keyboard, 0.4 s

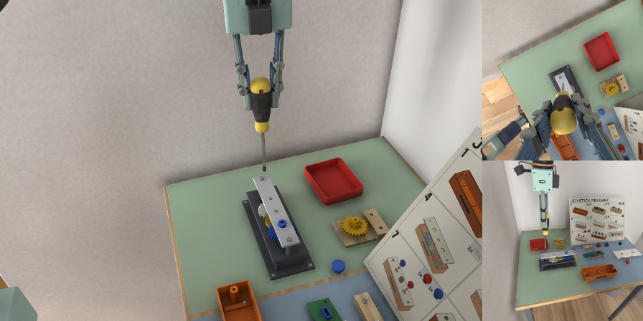R 5 373 614, 0 100 1, 100 0 7, 31. Base. Camera 652, -5 64 77, 100 7 0

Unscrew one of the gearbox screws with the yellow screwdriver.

> d2 r1 w2 e7 x5
